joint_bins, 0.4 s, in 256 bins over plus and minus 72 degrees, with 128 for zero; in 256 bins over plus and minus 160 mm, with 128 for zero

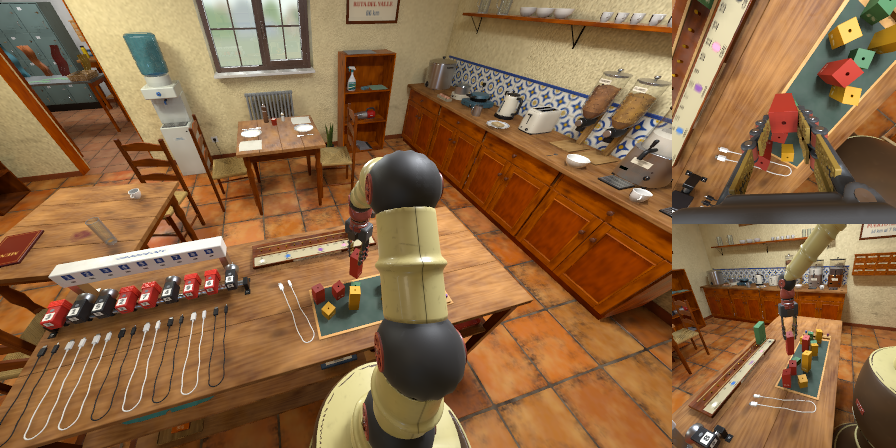R joints 34 11 31 93 0 45 -138, 479 -306 194, -2 1 -100, -97 -25 1, 39. Torso joints 250. Base. Camera 42 137 947, 58 -45 -68, -61 -79 0

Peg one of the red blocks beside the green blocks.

125 156 117 95 128 144 159 0 128 128 128 128
